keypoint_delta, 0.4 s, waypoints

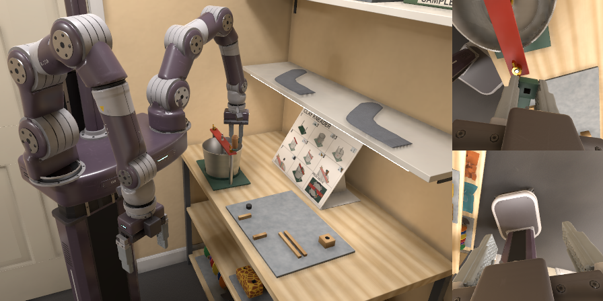R -181 622 689, 0 100 0, -63 0 -78, 94. L 46 657 1392, 1 100 -1, 100 -1 -9, 26. Base. Camera 882, 0 45 89, 100 -1 0

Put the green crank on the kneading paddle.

R500500500500500500500500500 L455492590473501503524500503 B500500500
